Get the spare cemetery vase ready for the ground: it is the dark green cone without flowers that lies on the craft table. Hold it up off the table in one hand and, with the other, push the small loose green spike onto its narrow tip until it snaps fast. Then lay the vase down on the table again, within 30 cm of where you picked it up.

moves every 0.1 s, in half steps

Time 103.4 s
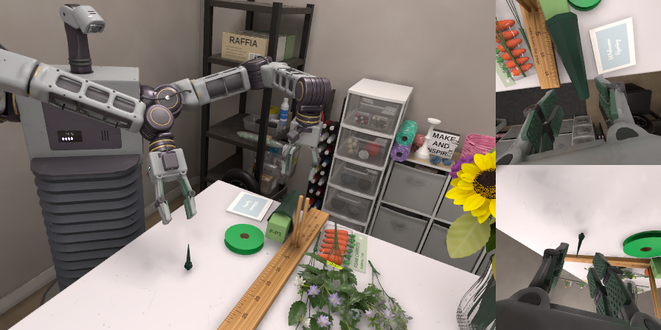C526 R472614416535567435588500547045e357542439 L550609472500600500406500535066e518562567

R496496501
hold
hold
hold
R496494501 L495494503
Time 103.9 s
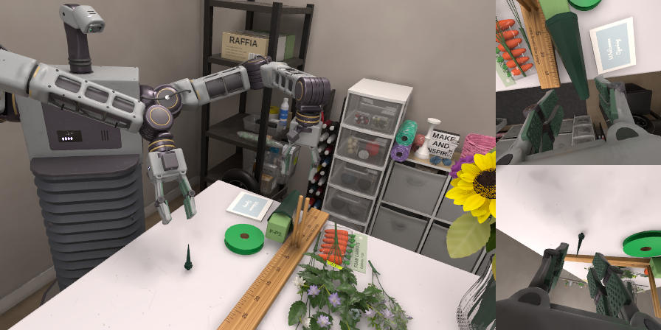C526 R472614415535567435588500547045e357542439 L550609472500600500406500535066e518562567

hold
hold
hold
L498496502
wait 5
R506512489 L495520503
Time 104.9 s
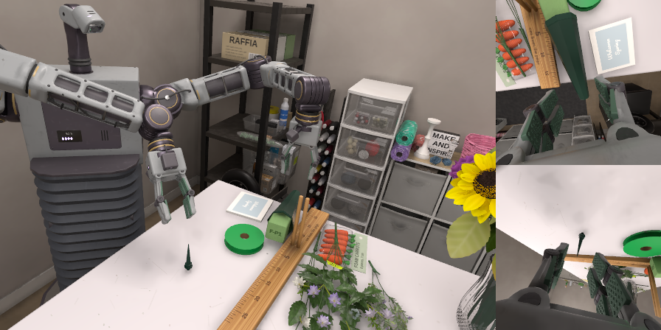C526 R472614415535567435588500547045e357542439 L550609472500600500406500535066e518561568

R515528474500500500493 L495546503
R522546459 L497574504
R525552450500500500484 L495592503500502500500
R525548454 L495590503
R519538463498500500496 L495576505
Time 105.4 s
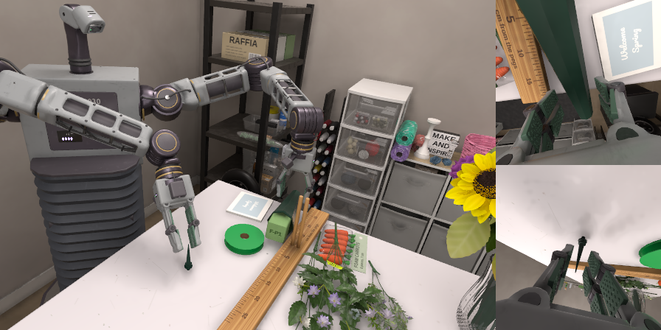C526 R479627404534568435588500547027e363551437 L549631472500600500407500535066e518563568

R511524475 L497548504
R504512487 L495526503
L495508503
R498498500500500498500
L498496502
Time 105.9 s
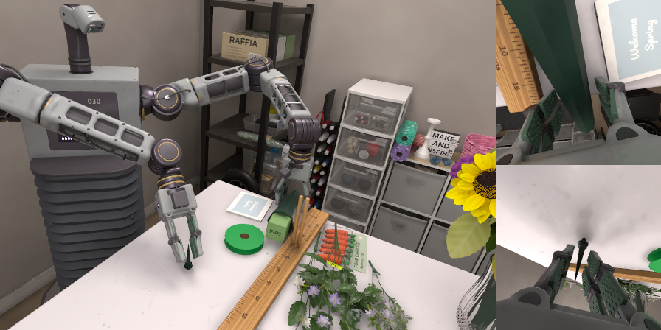C526 R480630401535567434588500547026e365555437 L549637472500600500406500535066e518563568

R496498501500500500474 L498496500500500500460
L498496500500500500460
R498496502 L498496502500500500460
L497496504500500500460
L498496502500500500490
L498496502500500500490
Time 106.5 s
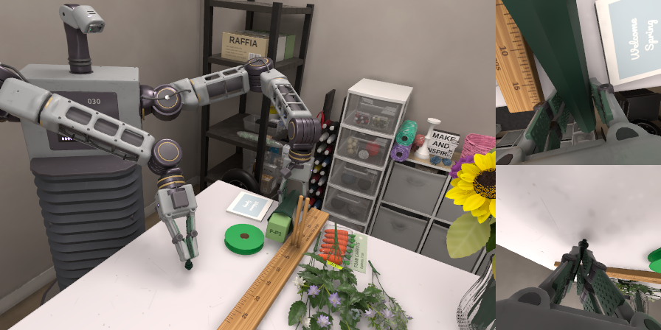C526 R480630401535567434588500547007e365555437 L549637472500600500407500535046e518563568

L498496502498500500490
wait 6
R496496501
hold
R496496501
hold
hold
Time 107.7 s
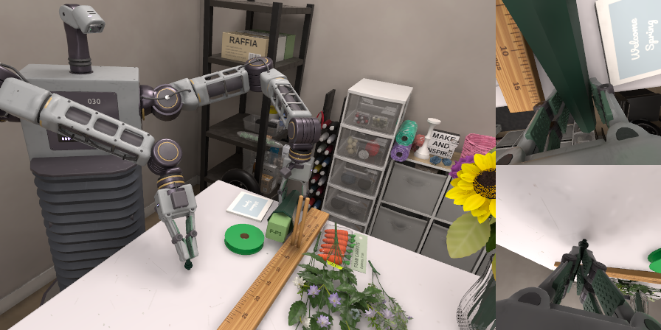C526 R480630401535567434588500547007e365555437 L549637472500600500407500536046e518563568

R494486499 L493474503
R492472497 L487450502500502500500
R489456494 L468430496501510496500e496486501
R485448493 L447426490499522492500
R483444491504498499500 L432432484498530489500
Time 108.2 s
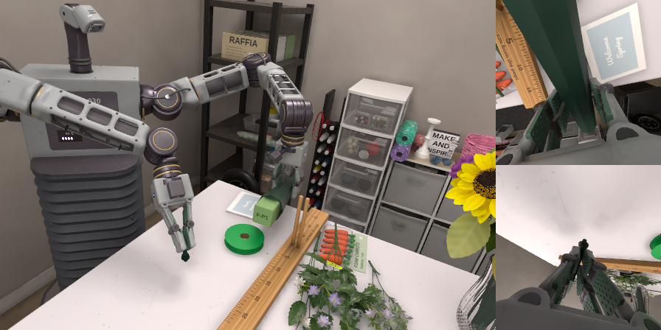C526 R478621399535567435588500547007e362551436 L541623471504600499411504546046e516559570

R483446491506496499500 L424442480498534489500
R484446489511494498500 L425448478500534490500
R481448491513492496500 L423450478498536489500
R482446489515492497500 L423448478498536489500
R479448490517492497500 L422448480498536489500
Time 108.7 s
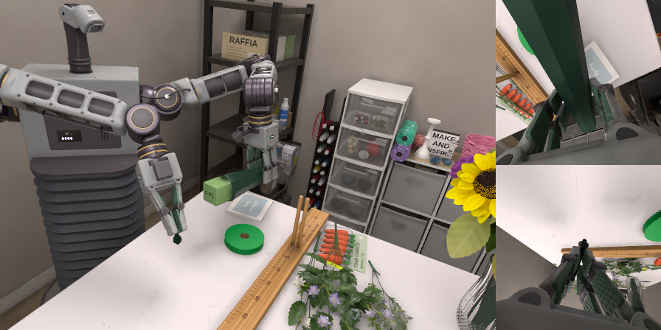C526 R474609396540572443585493552007e352547432 L523610465514599495429513569046e517561569

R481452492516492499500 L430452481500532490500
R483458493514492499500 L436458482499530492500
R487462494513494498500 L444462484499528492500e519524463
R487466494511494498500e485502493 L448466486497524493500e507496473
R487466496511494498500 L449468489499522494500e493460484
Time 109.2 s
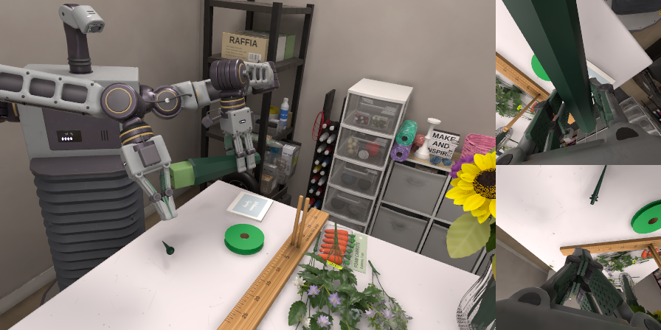C526 R471598394544579457581485556000e344548429 L506599460521597489453520586046e521565561

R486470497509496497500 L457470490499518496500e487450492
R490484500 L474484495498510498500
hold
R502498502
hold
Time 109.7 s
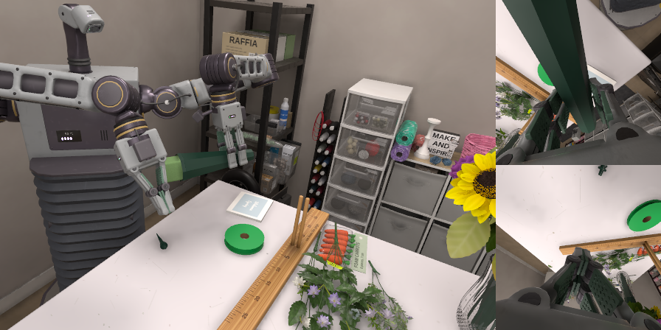C526 R470595393545580460581482556000e343548428 L502597459522597487459521589046e520559560

hold
hold
R495498505502508498510 L508502501500494502500
R495500507505516497511 L522510502501484506500
R496504511505526495500 L538520501502476511500
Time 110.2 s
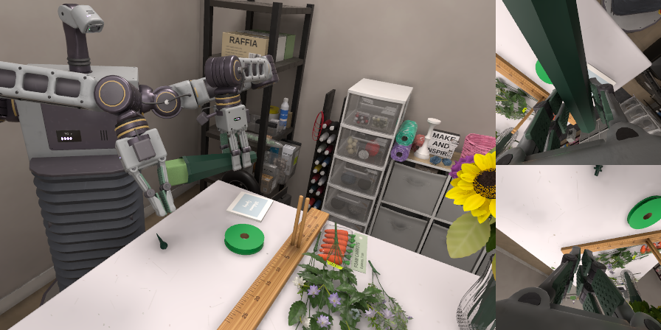C526 R469595394543580458585480549011e343547429 L506599459520597489452519586046e520560560

R494506513507534493511 L549524501504470513500
R493506515510536492500 L547524498504466513500
R491504515510536492505 L538522495502466513500
R490504512508536491500 L522514492502468513500
R490506512508538491506 L510510488504466513500
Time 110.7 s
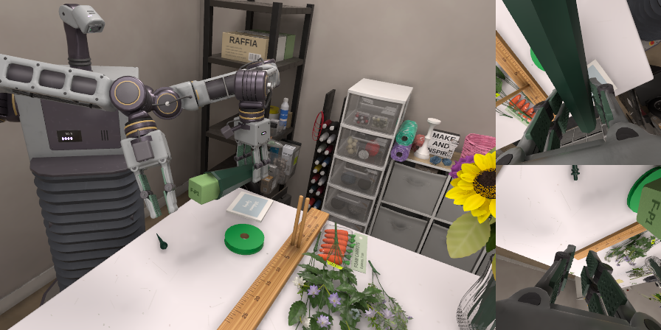C526 R468598397534580451594470517024e346544432 L516605457509600497427508567046e521562558

R491506515510536492500 L499504484504466513500
R491504515510536492506 L489500482501466514500
R492504513510536492500 L484496479501468514500
R493506515509536494505 L482494478501468514500
R491506515509536494500 L482494478501466514500
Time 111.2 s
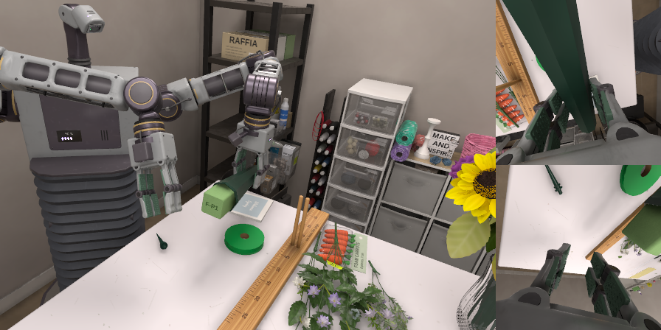C526 R467600401523583449591463482039e351543435 L514606451496600501409495541046e520554551

R491506515510536492506 L482496478501466514500
R492504513508538491500 L482496478501468514500
R492506513507538493500 L482496478504468513500
R493506515509536494500 L482496478503466515500
R491506515510536492500 L482494478501466514500
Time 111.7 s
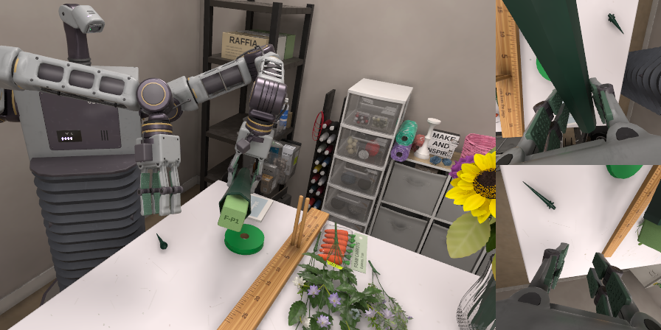C526 R465602404512585449576459449045e357543438 L510606444482598501402481510046e519549545

R491506517510536492500 L482494478501466514500
R491504515510536492500 L481496480502468513500
R493504515510536492500e524506513 L485496483502474511500
R491506515508536491500 L488496488501482508500
R491506515508536491500 L493494495499490504500
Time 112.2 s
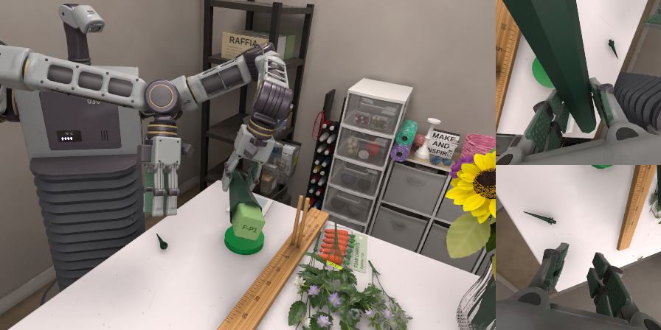C526 R464605407503589454551459424045e361544440 L506605440472596498405472487046e518547541

R491504515509536494500 L496496501
R493504515509536494500
R493506515510536492500 L497496504500500500500
R491506515510536492500 L498496502
R491506515510536492500
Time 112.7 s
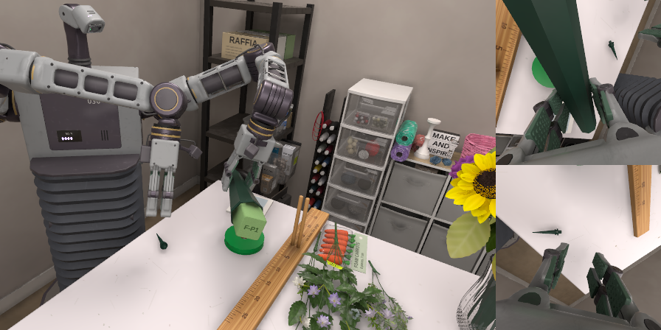C526 R463607411495593463519464408045e364546441 L506605440472596498405472486046e518548542

R493504515508536491500
R491504515507536493500
R491504517510536492500
R493506515510536492500
R491506515510536492500
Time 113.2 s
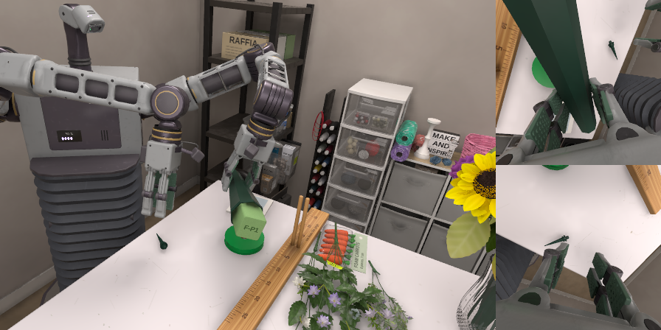C526 R461609415492596473484472405045e365547441 L506605440472596498405472486046e518547542

R491506515510538492500
R493504515510536492500
R493504515507536493500
R493506515507536493500
R491506515510536492500
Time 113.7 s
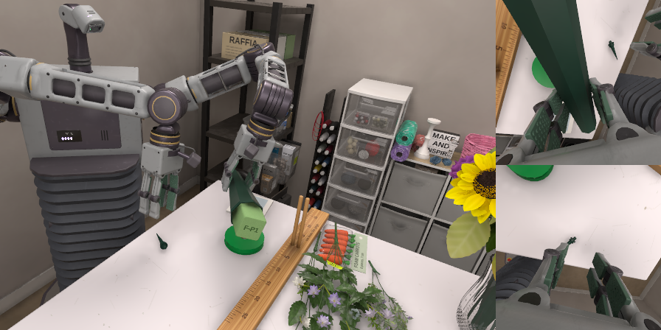C526 R460612418491598484451481415045e365549440 L506605440472596498405472486046e518547542

R491506515510536492500
R493506515510536492500
R493506515510536492500
R493504515510536492500e493500495
R493504515510536492500
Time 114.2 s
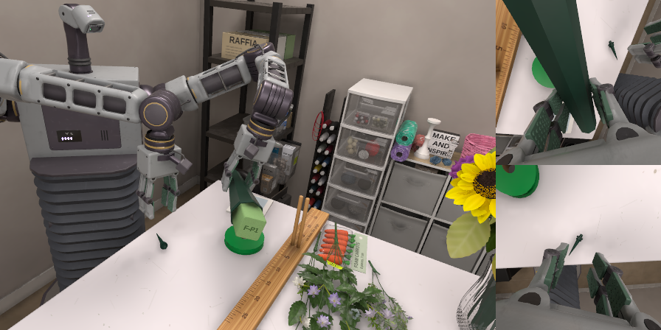C526 R459614422496600495424493435045e361549437 L506605439472596498405472486046e518547542

R493504515510536492500
R494502513507530493500
R494502509505520497500
R495498505502510498500
hold
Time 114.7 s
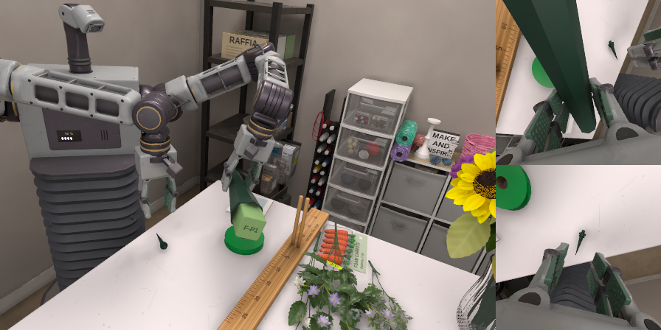C526 R459615424499600500413500451045e358549435 L506605439472596498405472486046e518547542

hold
hold
hold
R498498502
L495496503
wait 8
R496518501
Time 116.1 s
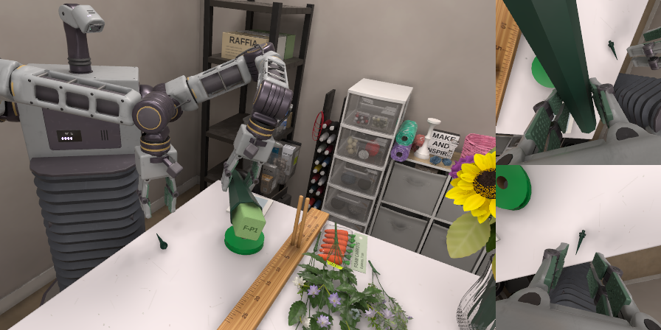C526 R459615424499600500413499451045e358549435 L506605440472596498405472486046e518547542

R494542501500500498493
R494566501
R496576501500500500484
R497574504
R498560502498500500496
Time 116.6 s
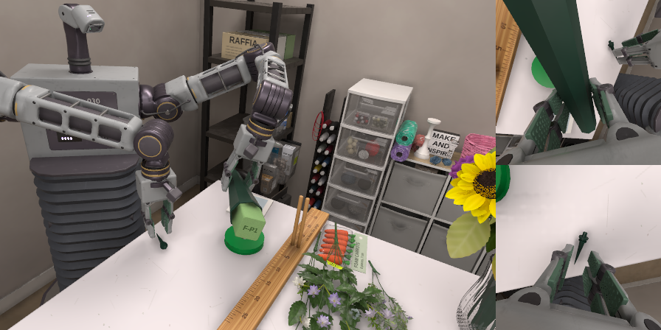C526 R458632424499600501413500451029e359555433 L506605440472596498405472486046e518547542

R496538501
R495520503
R496506501
hold
hold
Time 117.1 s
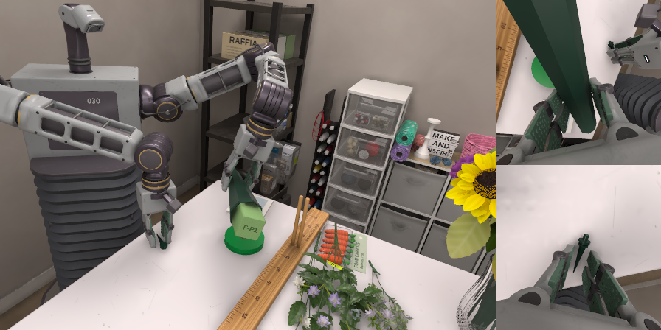C526 R458638424500600500413499451026e359557432 L506605440472596498405472486046e518547542

R498498502500500500490
R498498502502500500490 L498496502
R498498502502500500477
hold
hold
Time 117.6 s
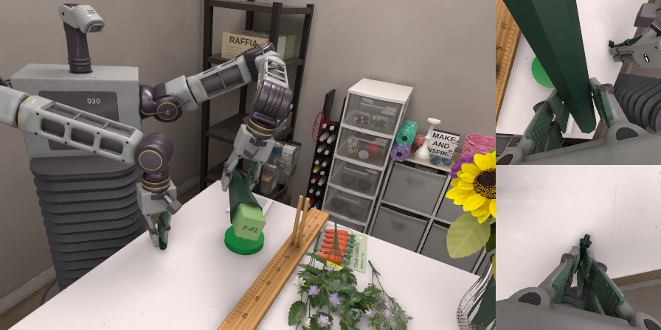C526 R458639424499600500413500451008e360558432 L506605440472596498405472486046e518547542

hold
hold
hold
R490476500 L492498499
R486454499500502498500 L489500496
R487432514504504491500 L481502492
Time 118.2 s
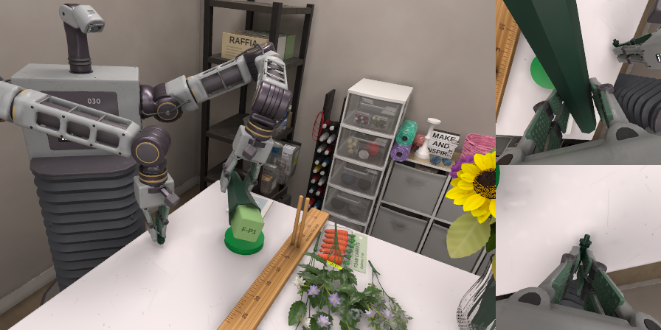C526 R457633424501600501412501452007e358555432 L505606439472596498405472486046e518547541

R496428534507504483500 L477502490
R510440555511506475500 L476502487
R524464567516508470500 L476504487
R529476574516510466500 L478506488
R529478574516510466500e472498489 L480504488
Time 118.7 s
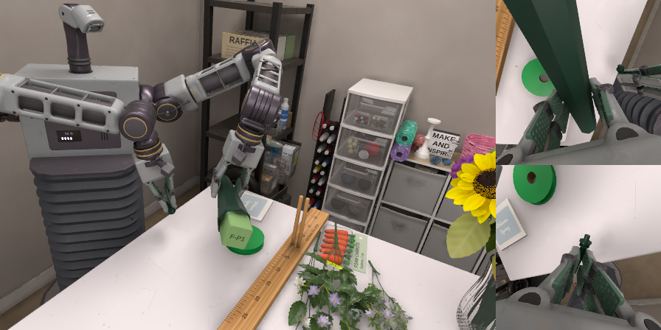C526 R462621440526596511413528459007e348551429 L499608435472596498405472486046e517545537

R529476574517508464500 L478504488
R529476574517508464500 L476504487
R527476574516508466500 L478504488
R529474574516510466500 L478504488
R531476573516510466500 L478504488
